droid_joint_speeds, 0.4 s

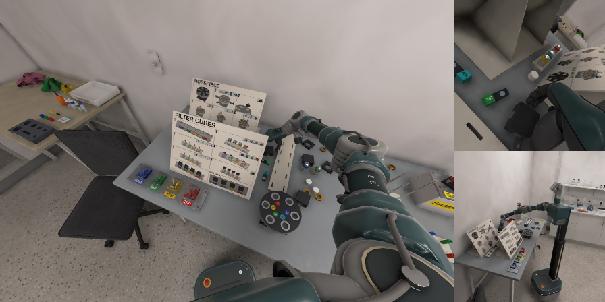R joints 63 48 -85 39 131 -64 -94, 594 -373 31, -1 0 -100, 39 92 -1, 66, tips 15 7 124, 23 87 125, 6 87 125, -10 40 66, -22 39 59. Torso joints 823. Base. Head -14 51. Camera 128 -24 678, 61 -15 -78, -24 -97 0

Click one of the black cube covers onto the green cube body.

[-0.03, -0.04, 0.02, -0.08, 0.01, -0.02, -0.04, 0.32, 0.000, 0.000, 0.000, 0.000, 0.000, 0.000, 0.000, 0.000, 0.000, 0.000, 0.000, 0.000, 0.000, 0.000, 0.000, 0.000, 0.000, 0.000, 0.000, 0.00, 0.00]
